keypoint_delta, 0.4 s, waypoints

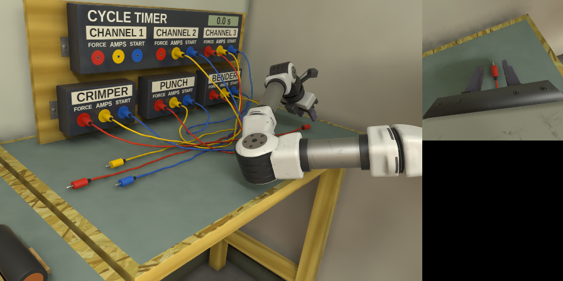R 352 324 1099, 58 65 49, 65 -1 -76, 42. Base. Camera 378, 4 38 93, 100 -9 0

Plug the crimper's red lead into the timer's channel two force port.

R499530502510501487491500508 B500500500
